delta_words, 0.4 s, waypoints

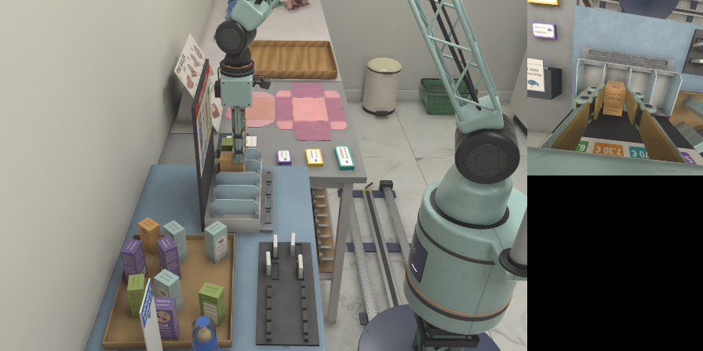R -66 765 1250, 0 100 0, -2 0 -100, 44. Camera 914, 0 56 83, 100 0 0

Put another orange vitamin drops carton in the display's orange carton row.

R left 1 down 11 tipaway 0 close 3
